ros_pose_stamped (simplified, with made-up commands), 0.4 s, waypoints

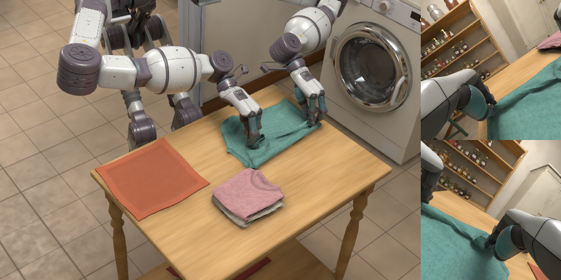R 735 44 840, 37 2 -93, 93 7 37, 0, tips 18 50 153, 30 60 154, 6 64 154. L 732 274 836, 36 6 -93, -92 -14 -36, 0, tips 22 -47 154, 30 -64 155, 7 -61 154. Base. Camera 1913 -742 2073, -66 36 -66, 45 89 3
right_pose: {position: {x: 0.7349, y: 0.0438, z: 0.8398}, orientation: {x: 0.667, y: 0.720, z: 0.136, w: 0.131}}
right_gripper: {position: 0.0000}
right_thumb: {thumb_x: 0.0181, thumb_y: 0.0496, thumb_z: 0.1529}
right_index: {index_x: 0.0299, index_y: 0.0595, index_z: 0.1539}
right_middle: {middle_x: 0.0064, middle_y: 0.0641, middle_z: 0.1542}
left_pose: {position: {x: 0.7320, y: 0.2741, z: 0.8356}, orientation: {x: -0.746, y: 0.639, z: -0.120, w: 0.141}}
left_gripper: {position: 0.0000}
left_thumb: {thumb_x: 0.0217, thumb_y: -0.0465, thumb_z: 0.1542}
left_index: {index_x: 0.0300, index_y: -0.0643, index_z: 0.1554}
left_middle: {middle_x: 0.0073, middle_y: -0.0609, middle_z: 0.1539}
base: {forward: 0.0000, left: 0.0000, turn_left: 0.000}

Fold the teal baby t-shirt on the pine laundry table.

right_pose: {position: {x: 0.7321, y: 0.0431, z: 0.8362}, orientation: {x: 0.671, y: 0.716, z: 0.136, w: 0.133}}
right_thumb: {thumb_x: 0.0264, thumb_y: 0.0869, thumb_z: 0.1347}
right_index: {index_x: 0.0282, index_y: 0.0354, index_z: 0.1413}
right_middle: {middle_x: 0.0070, middle_y: 0.0512, middle_z: 0.1475}
left_pose: {position: {x: 0.7314, y: 0.2738, z: 0.8343}, orientation: {x: -0.746, y: 0.640, z: -0.120, w: 0.143}}
left_thumb: {thumb_x: 0.0269, thumb_y: -0.0881, thumb_z: 0.1348}
left_index: {index_x: 0.0280, index_y: -0.0359, index_z: 0.1421}
left_middle: {middle_x: 0.0068, middle_y: -0.0502, middle_z: 0.1479}
